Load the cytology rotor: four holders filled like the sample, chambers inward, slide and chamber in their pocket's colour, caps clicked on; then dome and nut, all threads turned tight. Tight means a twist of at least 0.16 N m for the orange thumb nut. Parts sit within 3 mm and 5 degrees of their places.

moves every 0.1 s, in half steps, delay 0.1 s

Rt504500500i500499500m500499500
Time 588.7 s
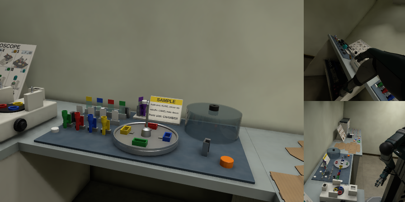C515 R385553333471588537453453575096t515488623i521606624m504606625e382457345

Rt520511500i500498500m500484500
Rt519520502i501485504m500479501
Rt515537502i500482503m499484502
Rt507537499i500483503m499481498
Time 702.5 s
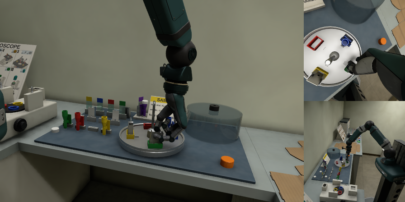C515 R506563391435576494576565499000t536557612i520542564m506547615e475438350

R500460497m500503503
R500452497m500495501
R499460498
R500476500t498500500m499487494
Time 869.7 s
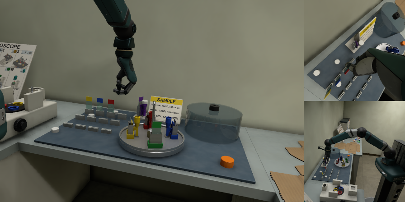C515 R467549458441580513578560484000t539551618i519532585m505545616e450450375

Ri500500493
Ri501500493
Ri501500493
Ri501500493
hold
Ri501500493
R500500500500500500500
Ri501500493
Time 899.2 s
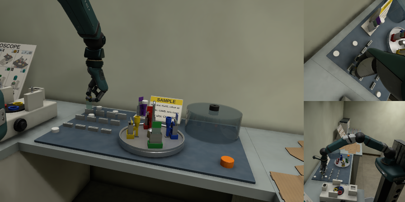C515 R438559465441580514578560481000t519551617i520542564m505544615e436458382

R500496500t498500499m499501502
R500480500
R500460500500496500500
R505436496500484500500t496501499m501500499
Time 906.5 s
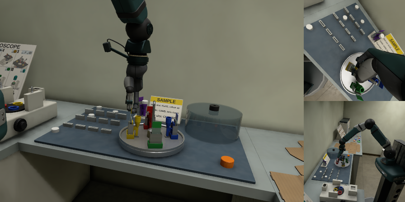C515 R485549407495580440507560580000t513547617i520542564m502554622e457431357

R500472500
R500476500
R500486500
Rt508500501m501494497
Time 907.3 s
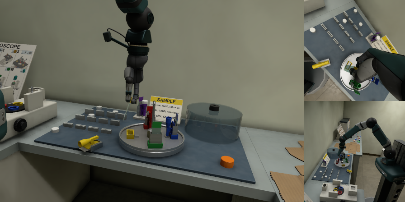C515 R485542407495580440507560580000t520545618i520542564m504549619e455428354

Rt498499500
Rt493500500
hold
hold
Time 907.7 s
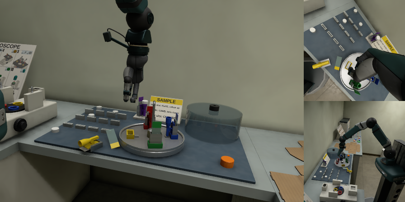C515 R485542407495580440507560580000t522544617i520542564m505545617e455428354

hold
Rt499500500
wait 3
R500498500
R500488500e500488500
R500474500e500474500
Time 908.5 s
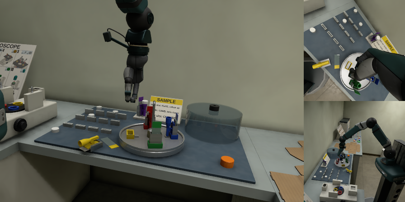C515 R485542407495580440507560580000t519544617i520542564m505545617e455428354

R500460500e500462500
R500448500e498454497
R500448500e498452497
R500454500e499456498
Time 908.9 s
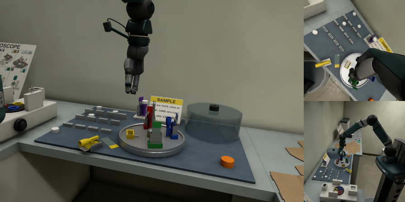C515 R485534407495580440507560580000t519544617i520542564m505545617e455420354

R500460500e500460500
R500460500e500460500
R500460500e501460502
R500460500e501458502
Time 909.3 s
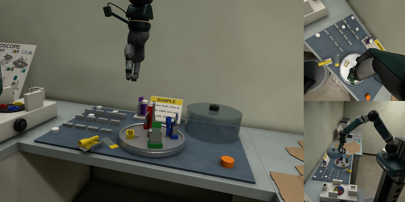C515 R485525407495580440507560580000t519544617i520542564m505545617e455411354

R500464500e502460503
R500476500e504470505
hold
hold
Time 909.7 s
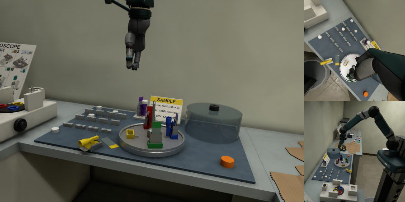C515 R485517407495580440507560580000t519544617i520542564m505545617e455403354

hold
hold
hold
Rt495477507i500495520m500494479
Rt495460508i500512550m500498460
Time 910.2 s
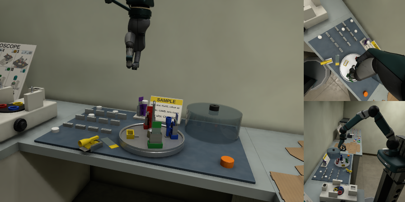C515 R485517407495580440507560580000t519544617i520542564m505545617e455403354

Rt497450506i498543560m501499465
Rt500466501i496564541m501503481
Rt501480498i496550514
Rt500490497i496527498m500502496
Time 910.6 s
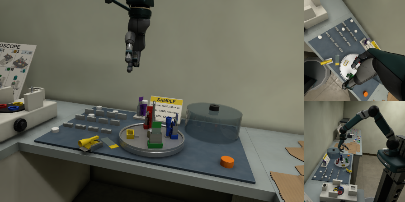C515 R485517407495580440507560580046t515497625i519576626m506542578e455403354

Ri498512497m500502497
Rt500497499
R500500500
hold
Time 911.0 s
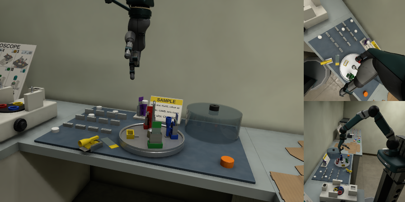C515 R485517407495580440507560580071t515488623i515604624m506544574e455403354

R496500498502498499500t500513501i500494501
R479498488505494496500t500517501i500487501
R455498476513488493500t500516501i500487501
R433498462522478486500t500513500
R420502454533468481500t500511500i500492499
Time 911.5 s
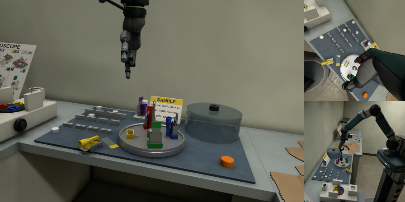C515 R481517405500583444505556583050t515503624i515592626m506544574e452399351

R424522456538464478500t500506500i500490499
R436544462537462476500t500505500i500491500
R453562472537462473500t500506500i500496500m500500499
R466570483538464470500t501519498i501486499m500500497
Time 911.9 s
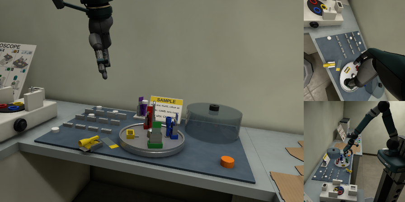C515 R467522396525592470489534593036t515512624i515582625m506544574e442390341

R479576498537466469500t500503500i500494500m500500499
R485580511537466466500t501512498i501485498m500500498
R490588510538468463500t499491501i499507501m500500502
R489592498538472463500
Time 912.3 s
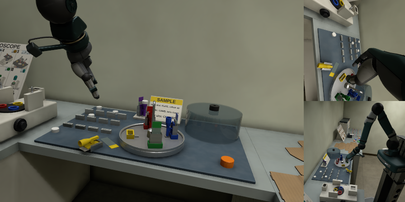C515 R462538396549587504469513594021t515522624i516572625m506544572e444399355

R485588479531476468500i499510501
R484580467525482472500t500495500
R490566475516490481500
R496550491509494489500
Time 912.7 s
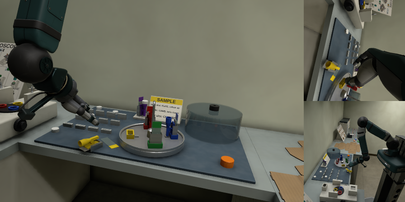C515 R460555394565569531455502589031t515515624i515579626m506544574e450431378

R499528498
hold
hold
hold
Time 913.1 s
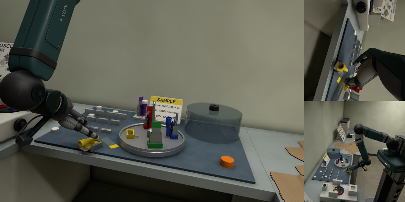C515 R460562392567565536452501588032t515514624i515579626m506544574e451443382

hold
hold
R501498502502500499500
hold
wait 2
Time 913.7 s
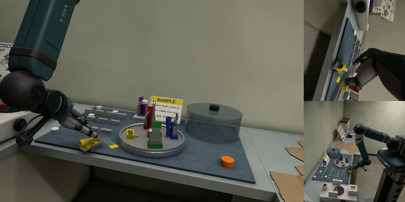C515 R460562393568564536452500588032t515514624i515579626m506544574e451443382

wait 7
R497512500
R497522500
R498530501500500503500
R498530501
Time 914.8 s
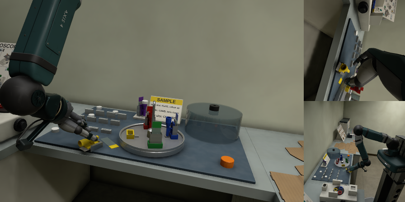C515 R460565393567564536452500588032t515514624i515579626m506544574e451446383

R498530501
R500528500
R500524500
R499518498
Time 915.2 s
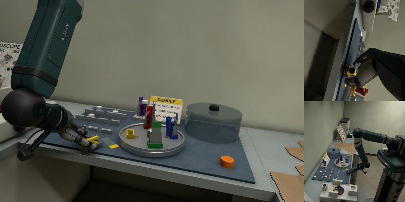C515 R460571393567565536453500588032t515514624i515579626m506544574e451452384

R494508502
R490502503501498502500
R485500503501498504500
R485500503501498504500
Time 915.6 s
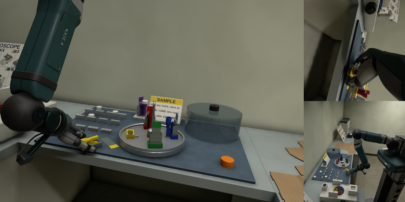C515 R458573393566565537452499588032t515514624i515579626m506544574e450455385

R486498505501498504500
R488498504
R492500503
hold
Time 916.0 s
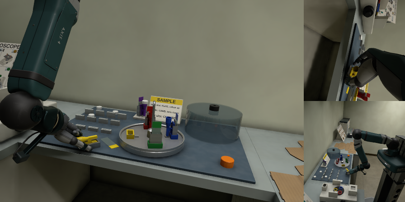C515 R455573394564567538451498587032t515514624i515579626m506544574e448454386

R500500500500500500500
hold
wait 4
R501498494497502502500t500502500i500499500
R502498486494502502500
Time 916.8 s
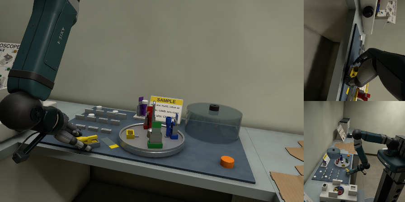C515 R455573394564567538451498587032t515514624i515579626m506544574e448454386

hold
hold
hold
hold
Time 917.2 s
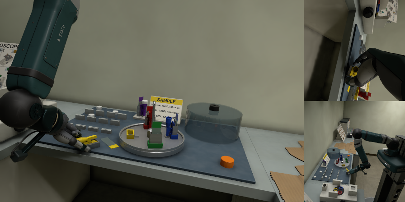C515 R455573392564568536451499587030t515516624i515579626m506544574e448453385

hold
Rt500504500i500494500
hold
Rt500504500i500494500
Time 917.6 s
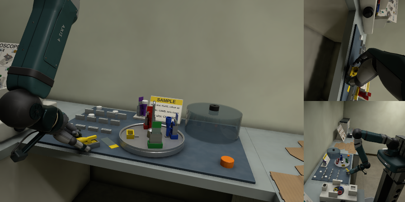C515 R455573392564568536451499587027t515518624i515576626m506544574e448453385

Rt500504500i500494500
Rt500504500i500494500
Rt500499500i500494500
Ri500494500
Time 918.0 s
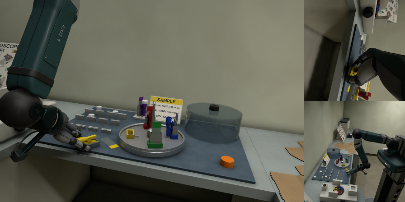C515 R455572392564568536451499587021t515520624i515569626m506544574e448453385

Rt500502500i500497499
Rt501508499i501495498m500500498
Rt501507499i500497499m500500497
Rt500507499
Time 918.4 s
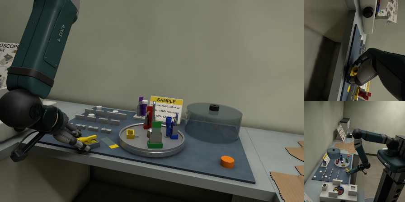C515 R455573392564568536451499587021t515520625i516567625m506544574e448453385

Rt500505499m500500497
Ri500495499m500500497
hold
hold
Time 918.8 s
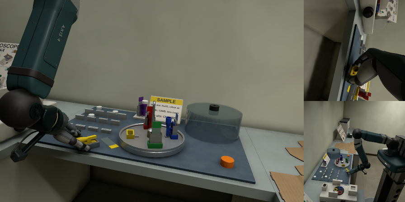C515 R455573392564568536451499587019t515521624i515568626m506544570e448453385

R500494500498500501500
R498486504
R493484510498498501500
R488486518497496502500
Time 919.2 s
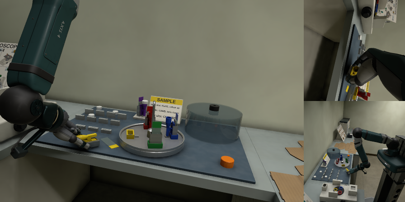C515 R455571393563569536451500587019t515521624i515568626m506544569e448451385

R486488525498496504500
R483488527498496504500
R483490527498496504500
R483490527498496504500
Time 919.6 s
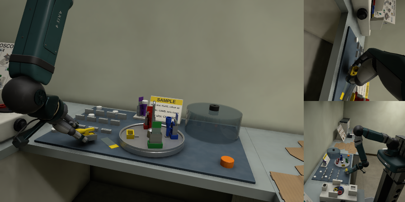C515 R452568398560571536449500586019t515521624i515568626m506544569e444445385

R483490527498496504500
R484490526498496504500
R489494515
R495498506
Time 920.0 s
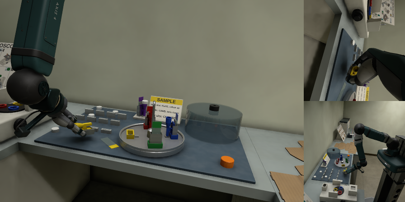C515 R449567404558573536446500584019t515521624i515568626m506544569e441440384

hold
hold
hold
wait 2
R498488501500504507500t499504500m500500499
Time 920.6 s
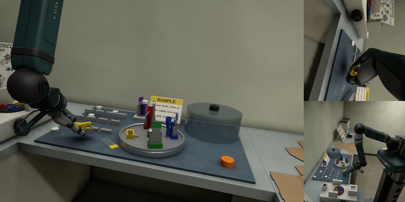C515 R448567404557573537446500584019t515521624i515568626m506544569e440440384

R497478502501510514500
R494476505503518525500
R489478508503526535500
R488482511502530540500
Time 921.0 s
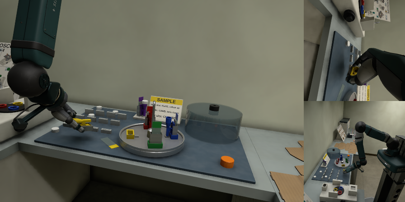C515 R447563404552579533453494588020t514521625i515568626m506544568e440435382

R491484511502530540500
R493486510504532539500
R494486509504532539500
R496488508504532539500
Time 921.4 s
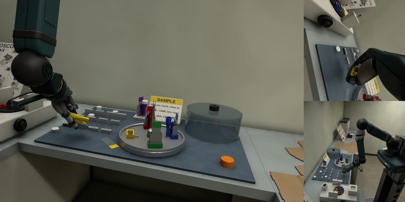C515 R444560406533591525478482596020t514521625i515568626m506544568e439429380

R497488510502532538500
R499490508502534538500
R500492507502534538500
R502492506504534536500
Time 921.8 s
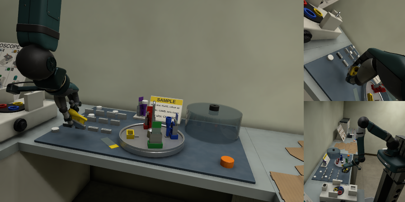C515 R443558408512597521507478597020t514521625i515568626m506544568e440425378

R502494506504534536500
R504496505502536538500
R504498505502536538500
R505500504504536536500
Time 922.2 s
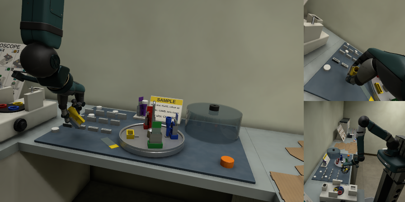C515 R442557409491597524538481591020t514521625i515568626m506544568e442424377

R506502501506536535500
R507506500503536535500
R507508500503536535500
R509508499505536534500
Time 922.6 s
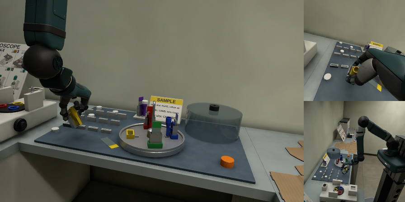C515 R442557410472591531564493577020t514521625i515568626m506544568e443425377

R510510497505536534500
R510514497505538534500
R509518496505536534500
R509522496504530526500
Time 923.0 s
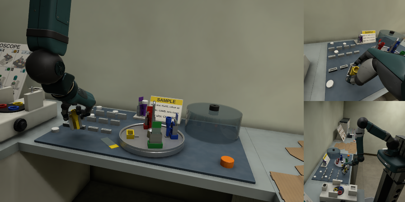C515 R444559410460581543582510557020t514521625i515568626m506544568e445428378

R508524497503520518500
R506516498501510509500
R502504499500504503500
hold
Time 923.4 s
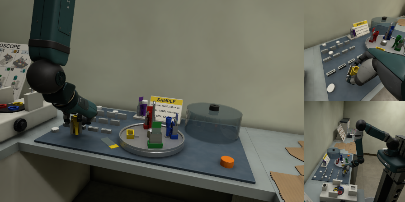C515 R445563410457574552588521544020t514521625i515568626m506544568e447433380

hold
hold
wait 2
R500506500
R500510500
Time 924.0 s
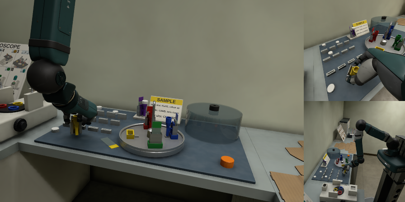C515 R445563410456574552588521543020t514521625i515568626m506544568e447433380

R500510500
R500508500
R500506500
hold
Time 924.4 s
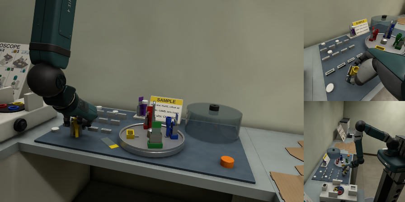C515 R445565410456574552588521543020t514521625i515568626m506544568e447435381

hold
Rt500503499i501496499
Rt500501500i500499500
Rt500499500i500501500
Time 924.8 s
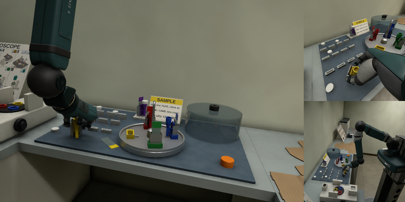C515 R445566410456574552588521543020t514521624i515567625m506544568e447436381

Rt500498500i500503500
hold
hold
Rt501500500i500503500m500500501
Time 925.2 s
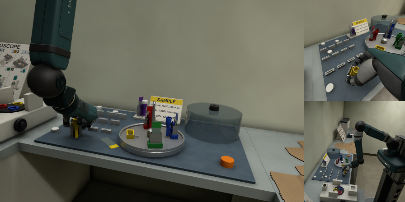C515 R445566410456574552588521543023t514519624i515570626m506544568e447436381

Rt501503500i500502500m500500502
Ri500501500
Rm500500502
Rm500500502
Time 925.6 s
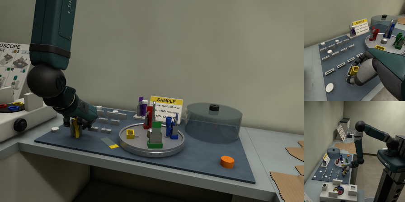C515 R445566410456574552588521543022t515521624i515572626m506544570e447436381

Rm500500502
Rt500494500i500506500m500500502
Rm500500502
Rt500495500m500500502
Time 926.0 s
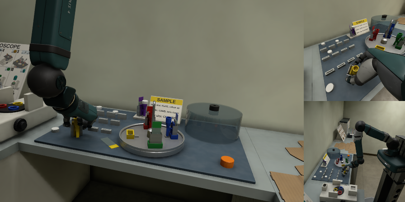C515 R445566410456574552588521543025t515519625i515575626m506544572e447436381

Rm500500502
hold
hold
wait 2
R500484500
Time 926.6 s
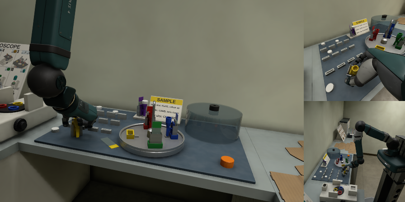C515 R445566410456574552588521543030t515516624i515578626m506544574e447436381

R500468500
R499458498499496496500
R499458498499490491500
R496472498496478478500
